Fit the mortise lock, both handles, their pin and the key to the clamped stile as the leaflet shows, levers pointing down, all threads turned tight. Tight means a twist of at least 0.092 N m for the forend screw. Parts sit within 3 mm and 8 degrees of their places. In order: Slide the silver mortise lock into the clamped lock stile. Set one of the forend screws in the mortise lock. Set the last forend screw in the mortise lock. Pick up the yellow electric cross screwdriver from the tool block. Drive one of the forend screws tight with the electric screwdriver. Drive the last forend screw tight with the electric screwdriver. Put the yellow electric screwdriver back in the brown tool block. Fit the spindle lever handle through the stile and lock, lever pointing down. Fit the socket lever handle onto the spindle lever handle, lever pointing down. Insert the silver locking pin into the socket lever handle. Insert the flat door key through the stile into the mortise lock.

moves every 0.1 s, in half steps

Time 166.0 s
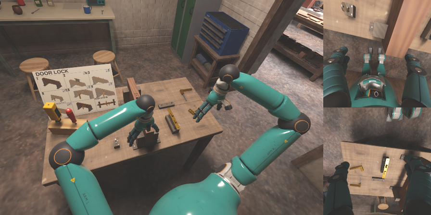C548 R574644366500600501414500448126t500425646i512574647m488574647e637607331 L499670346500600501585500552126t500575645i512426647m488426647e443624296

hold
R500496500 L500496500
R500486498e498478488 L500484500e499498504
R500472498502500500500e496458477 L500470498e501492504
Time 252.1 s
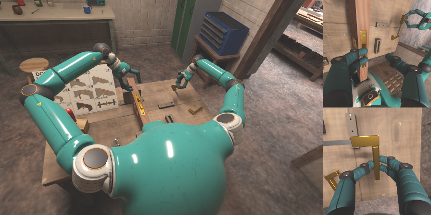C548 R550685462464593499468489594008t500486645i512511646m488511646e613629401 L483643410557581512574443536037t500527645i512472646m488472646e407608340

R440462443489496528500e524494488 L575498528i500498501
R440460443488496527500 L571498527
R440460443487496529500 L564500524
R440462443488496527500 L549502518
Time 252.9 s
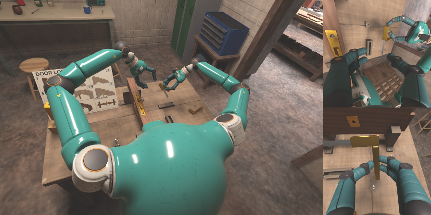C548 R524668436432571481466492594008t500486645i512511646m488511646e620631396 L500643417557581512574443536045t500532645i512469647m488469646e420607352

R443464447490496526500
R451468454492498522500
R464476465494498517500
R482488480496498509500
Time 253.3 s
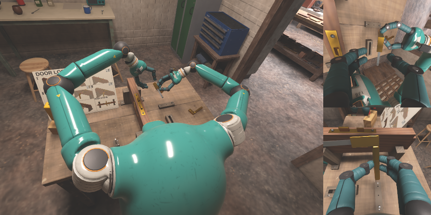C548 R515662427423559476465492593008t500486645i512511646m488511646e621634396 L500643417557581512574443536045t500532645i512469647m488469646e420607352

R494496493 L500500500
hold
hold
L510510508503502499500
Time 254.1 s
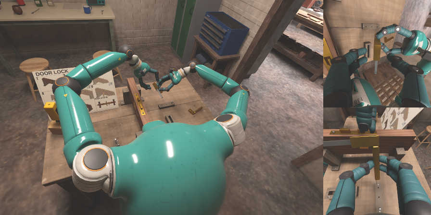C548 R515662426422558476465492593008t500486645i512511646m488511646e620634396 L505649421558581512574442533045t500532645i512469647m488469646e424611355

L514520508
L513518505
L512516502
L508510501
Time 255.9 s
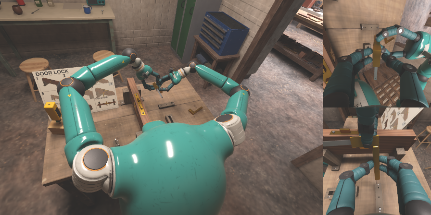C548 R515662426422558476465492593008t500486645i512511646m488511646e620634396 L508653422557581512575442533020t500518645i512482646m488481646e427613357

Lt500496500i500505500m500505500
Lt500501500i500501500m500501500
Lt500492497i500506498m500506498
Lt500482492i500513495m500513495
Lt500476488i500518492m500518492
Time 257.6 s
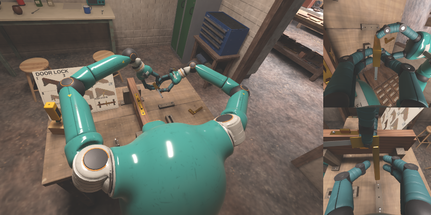C548 R515662426422558476465492593032t500474645i512523647m488523646e620634396 L508653422557581512575442533012t500514645i512485646m488485646e427613357

hold
hold
hold
hold
R509492504
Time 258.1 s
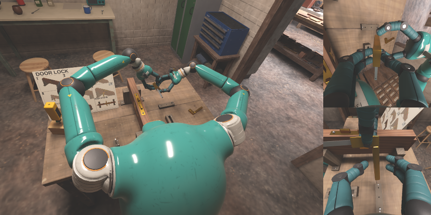C548 R515662426422558476465492593040t500471645i512528647m488528646e620634396 L508653422557581512575442533012t500514645i512485646m488485646e427613357

R527480508
R546472513501500498500
R557474513502498494500
R569494509507494488500 L503504499501508503500
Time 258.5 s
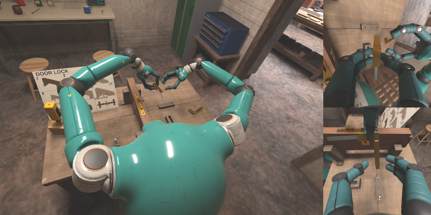C548 R525657429425561476464492593040t500471645i512528647m488528646e625631394 L508653422557581512575442532012t500514645i512485646m488485646e427613357

R580526504510490478500 L507512498503524508500
R590550500514488469500 L513522499507540515500
R594560499515488465500e529470479 L518528498509552521500
R593560497518488464500 L518530498510556523500
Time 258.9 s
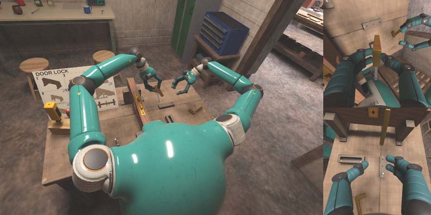C548 R545668430442578478455491589040t500471645i512528647m488528646e631625389 L511658421549587500587451504012t500514645i512485646m488485646e435613361

R593560497518486464500 L519532496510556523500
R593560497516486463500 L519530496510558523500
R592560499515488465500 L519532496510558525500
R593560497515488465500 L520532497510558523500
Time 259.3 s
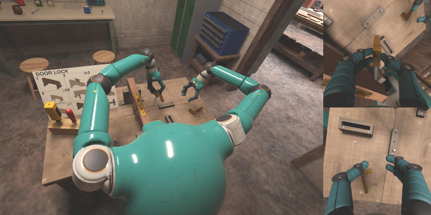C548 R565682430465593485444492583040t500471645i512528647m488528646e636622385 L514666420530595489587468463012t500514645i512485646m488485646e451613366

R593560497516486463500 L520532497510558523500
R593562497516486463500 L519532494510558523500
R589560497517488466500 L519532494510556523500
R581554496516490470500 L519534494510556523500
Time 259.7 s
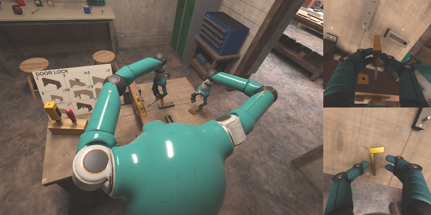C548 R585695430491599495436498576040t500471645i512528647m488528646e640620380 L518673419507599488567486427012t500514645i512485646m488485646e466613367

R561540497511492476500 L519532494510556525500
R539524500506494485500 L517528496509552522500
R518512498503498493500 L514524497506544517500
R503502499 L510516497505528510500
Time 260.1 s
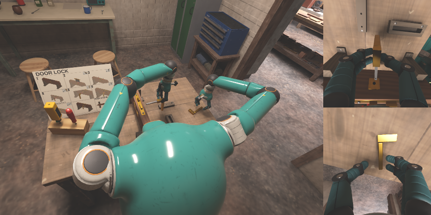C548 R593700430500600500433500574040t500471645i512528647m488528646e642619378 L521679418489599494539498408012t500514645i512485646m488485646e476614367

L504506500502512505500
L500500500
hold
hold
L490496492502500501500
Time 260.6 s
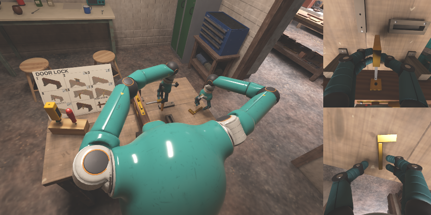C548 R592700430500600500433500575040t500471645i512528647m488528646e642619378 L521679418487599495536500407012t500514645i512485646m488485646e478615367

L480496486502502501500
L475496486502502501500
L478498490
L483498494
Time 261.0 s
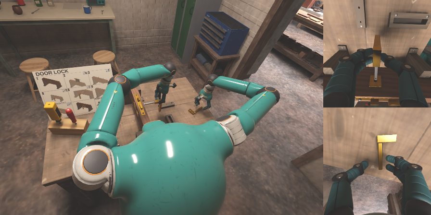C548 R592700430500600500433500575040t500471645i512528647m488528646e642619378 L517679416487599496535501406012t500514645i512485646m488485646e470613367

L487498495
L489498496
L489498496
L486500492
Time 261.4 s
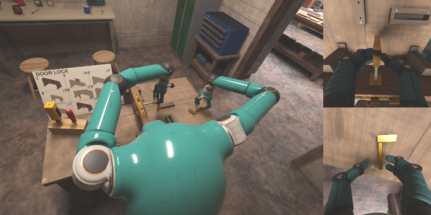C548 R592700430500600500433500575040t500471645i512528647m488528646e642619378 L514679415487599496535501406012t500514645i512485646m488485646e466612367

L483498494
L483498494
L485498494
L479500492
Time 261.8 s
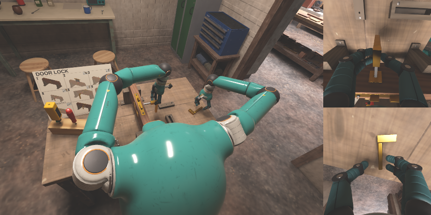C548 R592700430500600500433500575040t500471645i512528647m488528646e642619378 L511679414487599496535501406012t500514645i512485646m488485646e462612367

L472498489
L463498486
L461498485
L464500487
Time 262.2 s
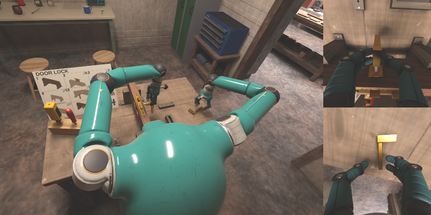C548 R592700430500600500433500575040t500471645i512528647m488528646e642619378 L503679411487599496535501406012t500514645i512485646m488485646e453611366

L472500489
L479498492e479490494
L485498494
L491498496
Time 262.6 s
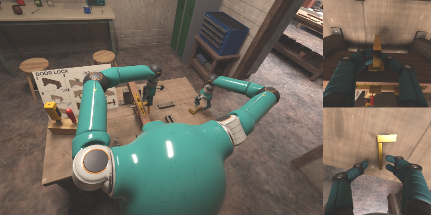C548 R592700430500600500433500575040t500471645i512528647m488528646e642619378 L499679409487599496535501406012t500514645i512485646m488485646e448610365

hold
hold
hold
L499498497t500489495i500510496m500510496
Lt500501500i500501500m500501500
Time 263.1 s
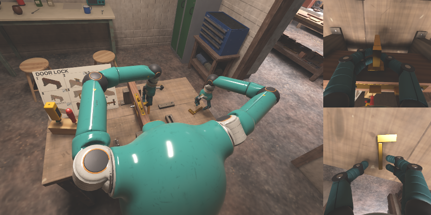C548 R592700430500600500433500575040t500471645i512528647m488528646e642619378 L498679409487599496535501406013t500515645i512485646m488485646e448610365

Lt500501500i500499500m500499500
Lt500502500i500497500m500497500
L498498499t500503500i500496500m500496500
Lt500508500i500492500m500492500
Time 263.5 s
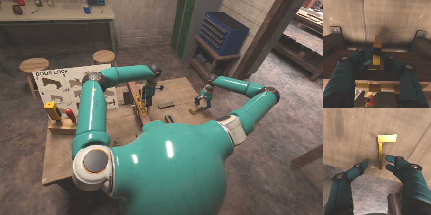C548 R592700430500600500433500575040t500471645i512528647m488528646e642619378 L498679409487599496535501406020t500518645i512481647m488481647e447610365

Lt500514500i500487500m500487500
hold
hold
Lt500503500
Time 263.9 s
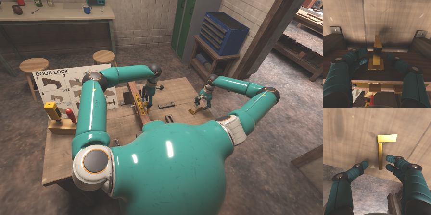C548 R592700430500600500433500575040t500471645i512528647m488528646e642619378 L498679409487599496535501406045t500531645i512469647m488469647e447610365

hold
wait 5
L500488500
L500464500
L500442500503494499500
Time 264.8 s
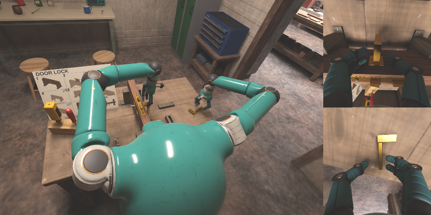C548 R592700430500600500433500575040t500471645i512528647m488528646e642619378 L498674409487599496535501406045t500531645i512469647m488469647e447608364

L498430499505484493500
L496416499507468488500
L496402499510450480500
L496392499514438475500
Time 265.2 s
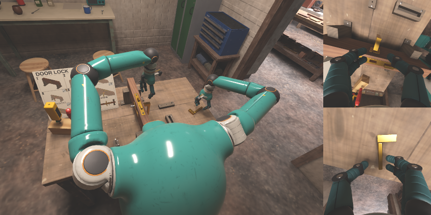C548 R592700430500600500433500575040t500471645i512528647m488528646e642619378 L498654409499600501560502420045t500531645i512469647m488469647e442599361

L494394498514434473500
L483402494513434471500
L469420486509436469500
L450438479504434467500
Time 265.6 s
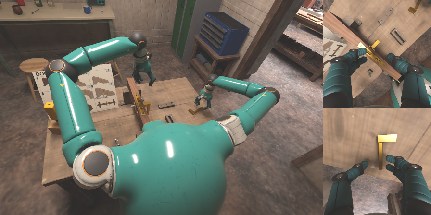C548 R592700430500600500433500575040t500471645i512528647m488528646e642619378 L493635407517597514590490458045t500531645i512469647m488469647e428590352

L433460475500436466500e407492429
L416478468497438463500
L403490463496438460500
L398502459493440461500
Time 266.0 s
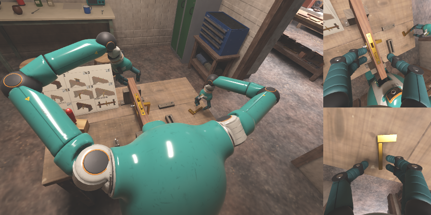C548 R592700430500600500433500575040t500471645i512528647m488528646e642619378 L475630400535590525593463503045t500531645i512469647m488469647e407592334

L398502459493440461500
L409502464496448466500
L430502471497460473500
L458500482496476481500
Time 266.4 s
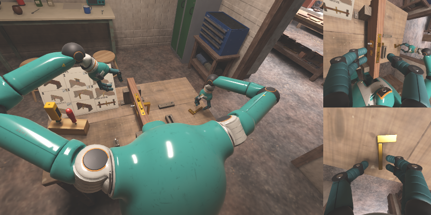C548 R592700430500600500433500575040t500471645i512528647m488528646e642619378 L457630393545581537575443534045t500531645i512469647m488469647e393597310

hold
L497502501498498499500
hold
hold
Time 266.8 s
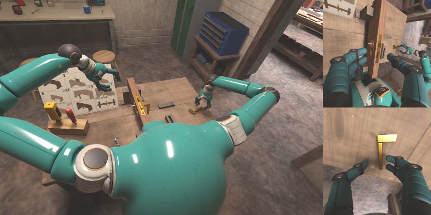C548 R592700430500600500433500575040t500471645i512528647m488528646e642619378 L456630393545581538573442536045t500531645i512469647m488469647e392597307

R496516505
R492532510500498500500
R495538509
R498532506
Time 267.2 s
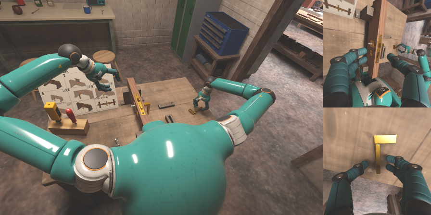C548 R591706432500600500433500574040t500471645i512528647m488528646e640623380 L456630393545581537573442536045t500531645i512469647m488469647e392597308

R499528502
R498526499
R500524500
R499520502
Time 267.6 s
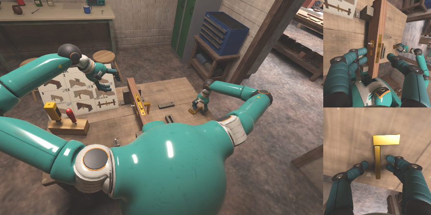C548 R591711432500600500433500574040t500471645i512528647m488528646e639627381 L456630393545581537573442536045t500531645i512469647m488469647e392597308

R500512500
hold
hold
hold
Rt500503500i500496500m500496500
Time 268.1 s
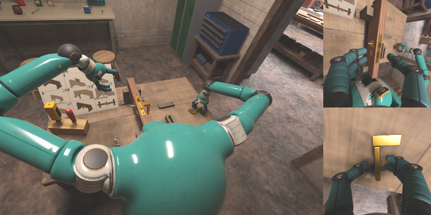C548 R591712432500600500433500574040t500471645i512528647m488528646e639627381 L456630393545581537573442536045t500531645i512469647m488469647e392597308

Rt500504500i500495500
Rt500504500i500495500m500496500
Rt500504500i500495500m500496500
Rt500504500i500495500m500496500
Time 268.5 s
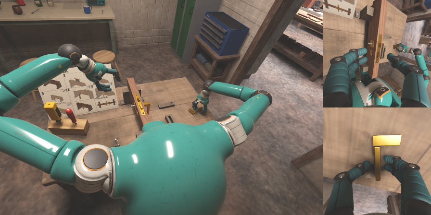C548 R591712432500600500433500574029t500476645i512522647m488523646e639627381 L456630393545581537573442536045t500531645i512469647m488469647e392597308

Rt500504500i500495500m500496500
Rt500504500i500495500m500496500
Rt500504500i500495500m500496500
Rt500504500i500495500m500496500
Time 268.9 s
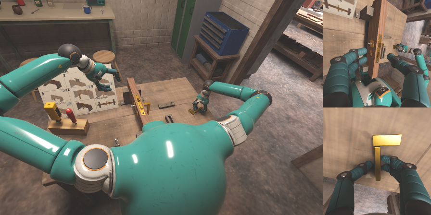C548 R591712432500600500433500574019t500481645i512517647m488518646e639627381 L456630393545581537573442536045t500531645i512469647m488469647e392597308

Rt500504500i500495500m500496500
Rt500504500i500495500m500496500
Rt500504501i500500499m500496501
Rt500504501i500501500m500496501
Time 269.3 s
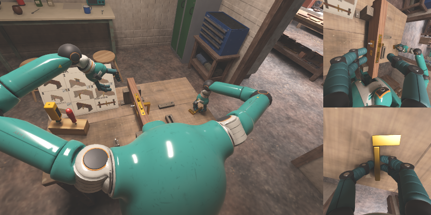C548 R591712432500600500433500574012t500485646i512515647m488514647e639627381 L456630393545581537573442536045t500531645i512469647m488469647e392597308

Rt500499500m500495500
Rt500505498i500496499m500496498
Rt500514493i500488496m500489495 L500500500
Rt500523489i500482493m500484492
Rt500524487i500482492m500482491
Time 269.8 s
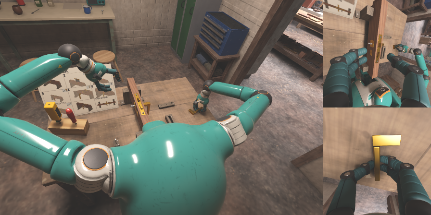C548 R591712432500600500433500574008t500487645i512513646m488512646e639627381 L456630393545581537573442536045t500531645i512469647m488469647e392597308

R500496500t500523488m500482492
R499480502
R499460502e503472499
R497452501
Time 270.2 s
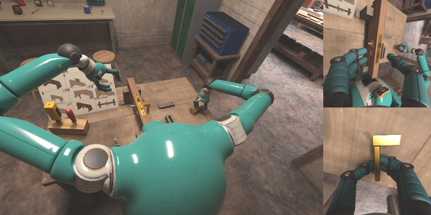C548 R591707432500600500433500574008t500487645i512513646m488512646e640625380 L456630393545581538573442536045t500531645i512469647m488469647e392597307

R500456500
R498474499
hold
R500498500
hold
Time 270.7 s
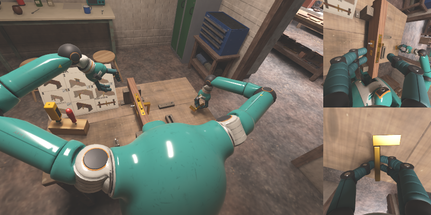C548 R591702432500600500433500574008t500487645i512513646m488512646e640621380 L456630393545581537573442536045t500531645i512469647m488469647e392597308

R496496499 L502500501
R476488495496502505500 L515500506
R452476491493504512500 L529500513
R431466485490504515500 L546500520e516490538
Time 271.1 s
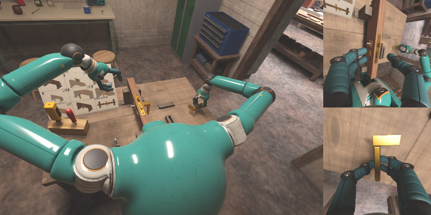C548 R586699431496600497434499575008t500487645i512513646m488512646e639621381 L460630394545581537573442536045t500531645i512469647m488469647e392597310

R420460480488506519500 L554500522
R413456480488506521500 L549498518502500501500
R413456480486506520500 L536498513
R414456478486506520500 L519500507
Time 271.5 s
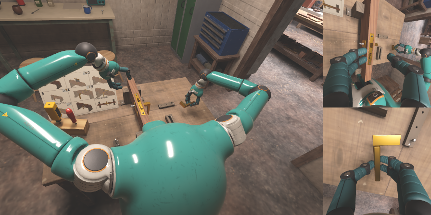C548 R570692427484598490437498577008t500487645i512513646m488512646e636623385 L469630398545581538574443536045t500531645i512469647m488469647e396595318

R414456478488508521500
R413458480488508521500 L500500500
R413458480486506520500
R413458480486506520500e471508525
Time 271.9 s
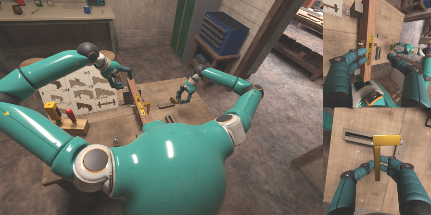C548 R549681421468593481441497581008t500487645i512513646m488512646e630626390 L470630398545581538574443536045t500531645i512469647m488469647e396595319

R413456480488506519500
R414458478488506519500
R416456479488506521500
R416458479488506521500
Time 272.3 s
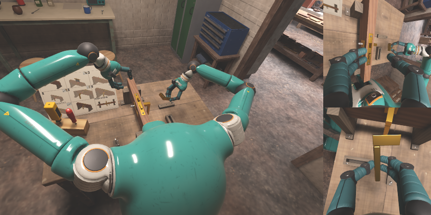C548 R531672415454585474445496584008t500487645i512513646m488512646e623628395 L470630398545581538574442536045t500531645i512469647m488469647e396595319

R415458481488508521500
R415458481488508521500
R415458481488506521500
R414456478488506521500e456510520
